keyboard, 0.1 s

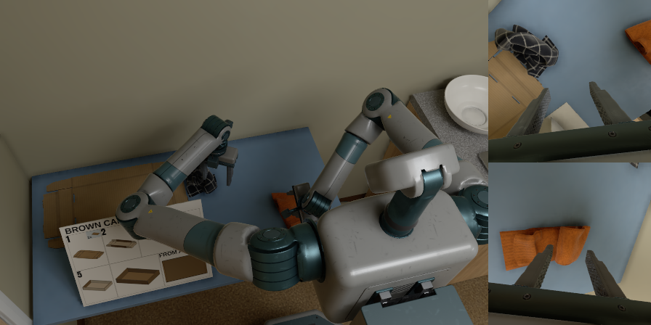R 226 1468 857, -14 86 50, -25 -52 82, 62. L -41 1373 894, 0 100 0, 96 0 -28, 74. Base. Camera 1550, 3 82 57, 100 -4 0

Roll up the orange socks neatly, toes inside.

R> r1 w2 k3 l1
